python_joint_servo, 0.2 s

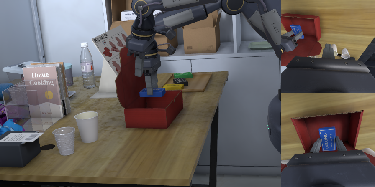R joints -40 62 -35 54 12 77 21, 582 7 859, 0 -1 -100, 8 100 -1, 49. L joints -3 24 0 75 -10 68 -2, 563 226 977, 24 -19 -95, 12 98 -17, 0. Torso joints 387. Base. Camera 160 1603 1296, 27 -93 -26, -96 -25 -10
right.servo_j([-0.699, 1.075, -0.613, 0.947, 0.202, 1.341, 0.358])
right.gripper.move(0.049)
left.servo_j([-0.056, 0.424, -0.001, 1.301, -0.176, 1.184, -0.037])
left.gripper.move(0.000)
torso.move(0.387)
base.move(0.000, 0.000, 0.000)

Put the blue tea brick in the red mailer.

right.servo_j([-0.692, 1.175, -0.586, 0.868, 0.220, 1.321, 0.407])
right.gripper.move(0.039)
left.gripper.move(0.003)
